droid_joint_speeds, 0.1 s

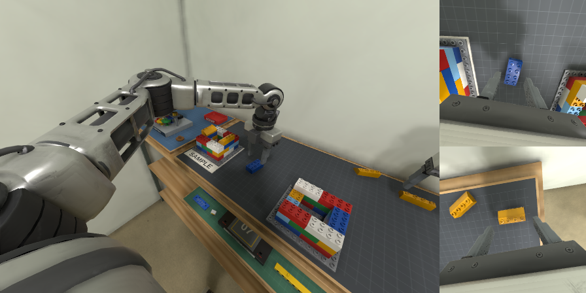R joints 104 29 -122 51 -69 68 22, 633 -300 70, 20 -2 -98, -9 -100 0, 80. L joints 98 31 -101 80 -82 85 28, 519 155 71, 0 0 -100, -35 -94 0, 48. Torso joints 317. Base. Camera 113 48 406, 67 44 -59, 55 -84 0

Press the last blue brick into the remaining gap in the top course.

[0.00, 0.00, 0.00, -0.02, 0.00, 0.01, -0.02, 0.27, 0.00, 0.00, 0.00, 0.00, 0.00, 0.00, 0.00, 0.56, 0.000, 0.000, 0.000, 0.00]
